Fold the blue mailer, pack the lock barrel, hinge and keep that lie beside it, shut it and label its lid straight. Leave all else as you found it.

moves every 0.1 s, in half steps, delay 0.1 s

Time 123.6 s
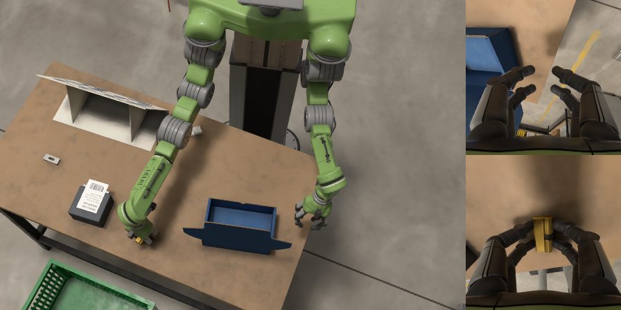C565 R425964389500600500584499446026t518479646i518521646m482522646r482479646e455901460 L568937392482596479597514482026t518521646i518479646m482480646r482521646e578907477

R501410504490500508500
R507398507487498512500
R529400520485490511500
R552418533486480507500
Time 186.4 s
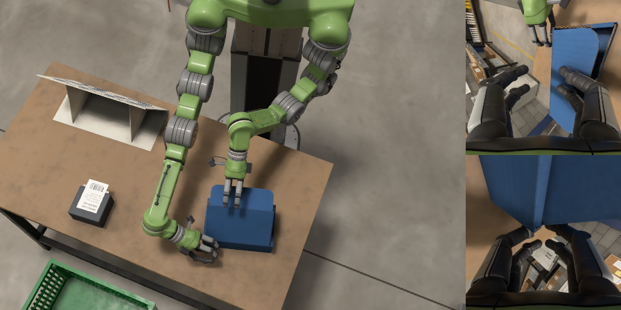C565 R487953367573562473567426511004t519490647i518510647m482510647r482490647e461895457 L503908402491574434511567573048t518532647i518468647m482469646r482532646e552908488

hold
L502498500
hold
R505498505 L502498502r500502501
R513500515500496500500 L502492513504494501500r500501501
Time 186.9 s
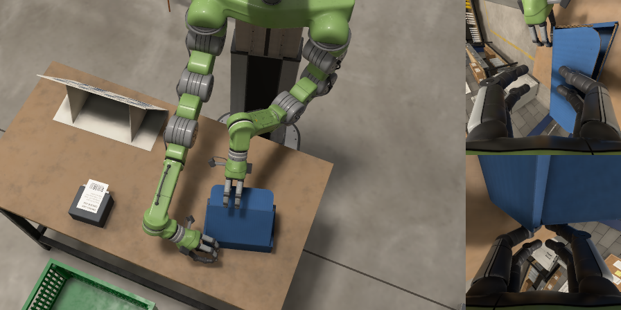C565 R488953367573562473567426511004t519490647i518510647m482510647r482490647e462895457 L504908401491574434511567573048t518532647i518468647m482469646r482532646e552908488

R524502523500490500500 L501492523508490500500
R520500520 L502514521515492499500
L503540513521496498500
L504556503525500497500
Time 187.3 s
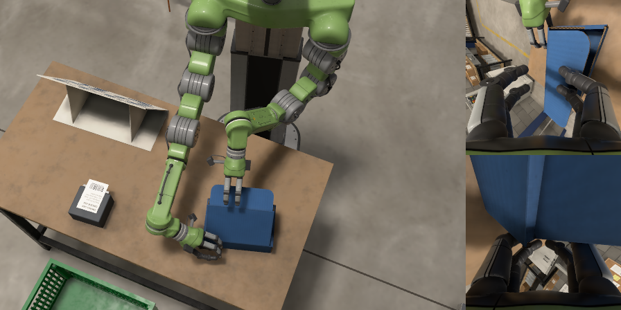C565 R491953370574562476566426514004t519490647i518510647m482510647r482490647e463897459 L504911405495580441507560580047t518531646i518468647m482469646r482532647e551905487

L503560496527500497500
L503564496521500498500
R502500502500498500500 L502564500515500499500
L502566500513500498500
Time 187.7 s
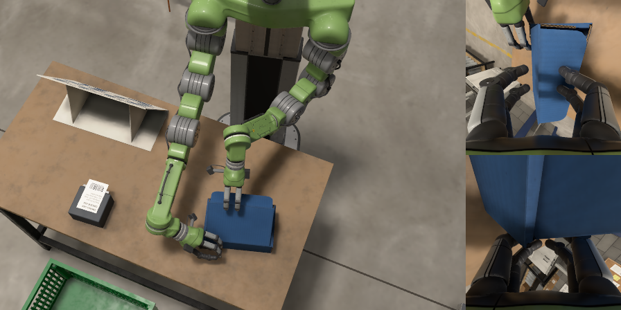C565 R491953370575562476566426514004t519490647i518510647m482510647r482490647e463897458 L504923405496588454508547588048t518532647i518468647m482469646r482533646e551905485

L502564498513500498500
L502562500r500500501
L503560505496500501500
L504552511489500502500r500498500
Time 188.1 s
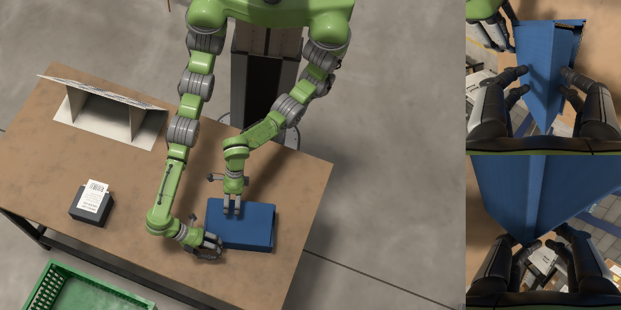C565 R491953370575562477566426514004t519490647i518511647m482510647r482490647e463896458 L504935406497591458508542590049t518534647i518468647m482469646r482534647e552909486

Ri500499500 L505536517489500502500t500498500
L506524522500500500500
L505516526511502498500t500497500r500497500
L505514526517500497500i500504499m500504500r500496499
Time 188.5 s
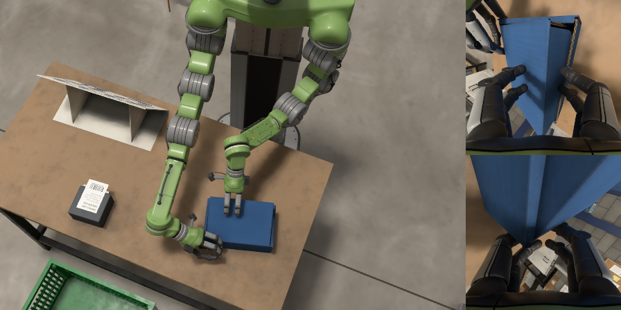C565 R491953370575562477566426514004t519490647i518510647m482510647r482490647e463896458 L504941410496591458508542590053t518533647i518464647m482464647r482533647e555913490

L503518525516500499500i500506499m500505500r500498499
L502522519516500499500m500505500
L503528513517500497500t500501500i500505500m500505500r500501500
L503530505517500497500t500501500m500505500
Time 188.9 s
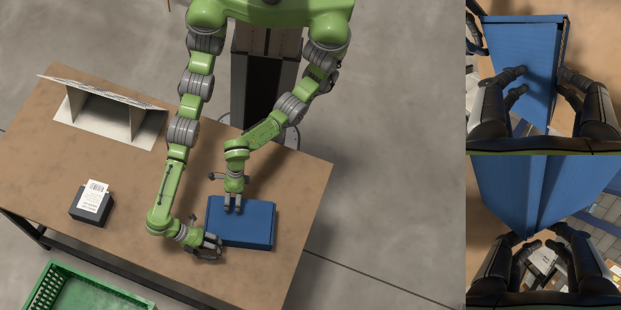C565 R491953370575562477566426514003t519490647i518510647m482510647r482490647e463897458 L505945413497595468509532594048t518531647i518467647m482467647r482531646e554911488

L502530500516500499500m500505500
L502518498
L502510502m500503500
Lm500502500
